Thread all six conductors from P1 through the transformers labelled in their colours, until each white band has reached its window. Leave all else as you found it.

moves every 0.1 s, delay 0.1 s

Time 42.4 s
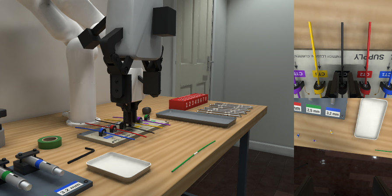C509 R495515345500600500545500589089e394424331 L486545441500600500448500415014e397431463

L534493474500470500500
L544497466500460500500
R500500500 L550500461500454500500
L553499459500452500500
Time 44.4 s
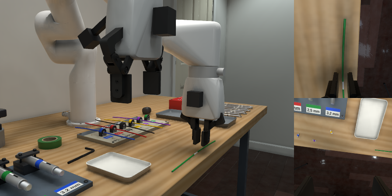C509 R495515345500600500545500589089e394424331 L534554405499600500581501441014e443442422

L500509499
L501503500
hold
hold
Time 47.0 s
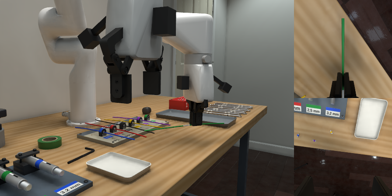C509 R495515345500600500545500589089e394424331 L533544429500600500511500401003e445426442

L500501553500552500500e512483541
L499506545500545500500e511490531
L500511533500533500500e511496518
L500512519501520500500
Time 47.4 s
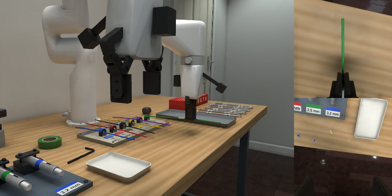C509 R495515345500600500545500589089e394423331 L533546448500600500450500413003e450422455

L500510509500509500500
L500507503500503500500
hold
hold
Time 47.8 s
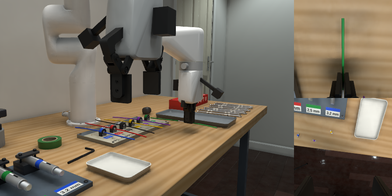C509 R495515345500600500545500589089e394424331 L533549450500600500443500418003e452422454

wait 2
L498500501
L497500502
L496501503
L496500503
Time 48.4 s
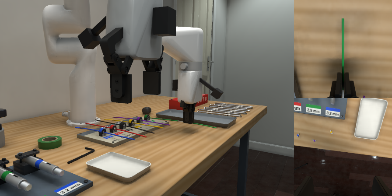C509 R495515345500600500545500589089e394424331 L532549451500600500443500418003e452422455

L494500505
L493500505
L495500504
hold
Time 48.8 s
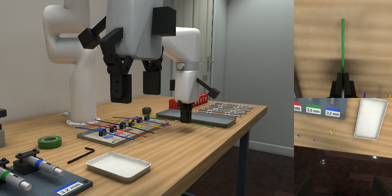C509 R495515345500600500545500589089e394424331 L530549453500600500443500418003e451421459

hold
hold
L492500505e495497509
L483501511e489495513
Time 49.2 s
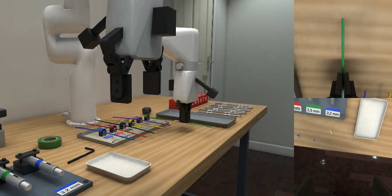C509 R495515345500600500545500589089e394424331 L529549453500600500443500418003e450420460

L473503518500500500500e479497503
L468503521
L462502525
L461501527
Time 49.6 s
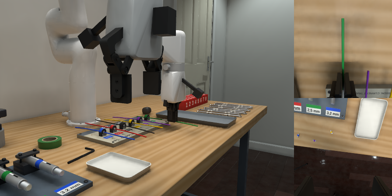C509 R495515345500600500545500589089e394424331 L516550462500600500443500418003e439420457

L464501524
L471501520
L482501512
L492501506500500500511
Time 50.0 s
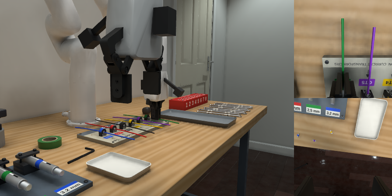C509 R495515345500600500545500589089e394424331 L504550470500600500443500418003e426423452

L498500501
hold
L500500500
hold
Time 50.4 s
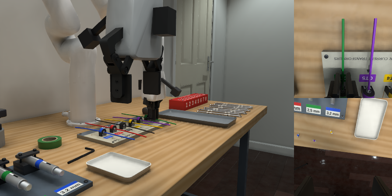C509 R495515345500600500545500589089e394424331 L504550471500600500443500418014e426423451

hold
hold
hold
hold
L501489499e487504495
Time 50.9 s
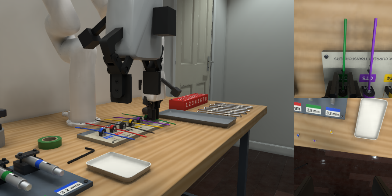C509 R495515345500600500545500589089e394424331 L504550471500600500443500418014e426423451

L504476497500500500540e474510489
L512462492500500500540e471514485
L517456489500500501540e479513487
L521459486500500500540
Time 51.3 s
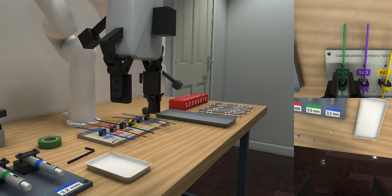C509 R495515345500600500545500589089e394424331 L507540468501600500443500418022e415428446

L519470487500500501540
L513483491500500501540
L505494497500500501540
L501500500500500500537
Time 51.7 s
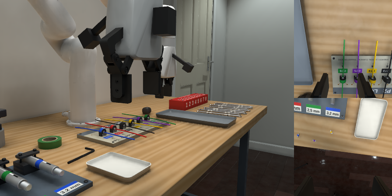C509 R495515345500600500545500589089e394424331 L513529464500600500443500418056e416428445

hold
hold
hold
hold
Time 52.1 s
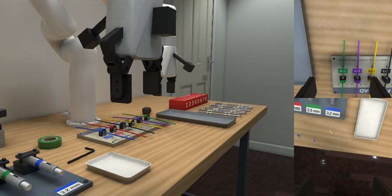C509 R495515345500600500545500589089e394424331 L513529464500600500443500418089e416428445

hold
hold
hold
hold
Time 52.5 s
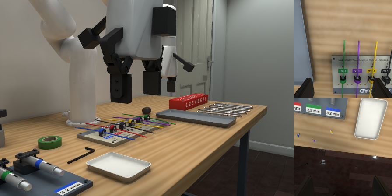C509 R495515345500600500545500589089e394424331 L513529464500600500443500418089e416428445

hold
hold
hold
hold
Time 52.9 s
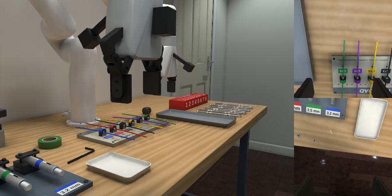C509 R495515345500600500545500589089e394424331 L513529464500600500443500418089e416428445

done
